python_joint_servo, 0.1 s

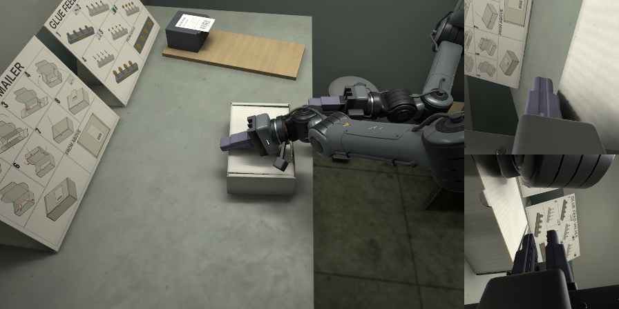R joints -3 8 -60 99 64 -5 -90, 467 -43 135, 100 -7 -6, 6 -1 100, 14. L joints 69 14 -118 72 12 -55 15, 687 31 89, 92 -6 -38, -38 4 -93, 0. Torso joints 508. Base. Camera 689 629 791, -2 -63 -78, -100 3 0
right.servo_j([-0.047, 0.141, -1.042, 1.733, 1.122, -0.092, -1.569])
right.gripper.move(0.014)
left.servo_j([1.205, 0.242, -2.065, 1.248, 0.216, -0.955, 0.261])
left.gripper.move(0.000)
torso.move(0.508)
base.move(0.000, 0.000, 0.000)

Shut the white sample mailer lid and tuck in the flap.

right.servo_j([-0.059, 0.248, -1.015, 1.867, 1.112, -0.148, -1.581])
left.servo_j([1.202, 0.227, -2.107, 1.227, 0.269, -0.961, 0.259])
